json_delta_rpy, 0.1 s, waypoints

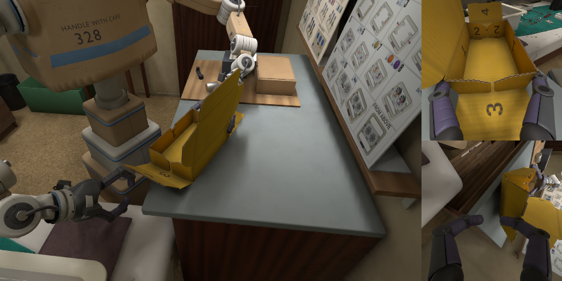R 476 -257 47, 6 83 -55, -5 55 83, 27, tips 0 -22 130, 0 21 130. L 444 75 43, 7 -88 -47, -100 -8 0, 126, tips 0 79 144, 0 -78 143. Base. Camera 844 -422 535, -46 58 -67, 78 62 1

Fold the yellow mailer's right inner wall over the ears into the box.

{"right": {"position": {"x": 6.6, "y": 73.4, "z": 11.4}, "rotation": {"roll": 3.9, "pitch": 0.4, "yaw": 3.1}, "grip": 0.22, "thumb": {"thumb_x": 0.0, "thumb_y": -0.2, "thumb_z": -0.1}, "index": {"index_x": 0.0, "index_y": -0.1, "index_z": -0.7}}, "left": {"position": {"x": 0.6, "y": 0.5, "z": -3.2}, "rotation": {"roll": 0.2, "pitch": -0.5, "yaw": 0.3}, "thumb": {"thumb_x": 0.0, "thumb_y": -40.4, "thumb_z": 8.7}, "index": {"index_x": 0.0, "index_y": 42.2, "index_z": 9.1}}}
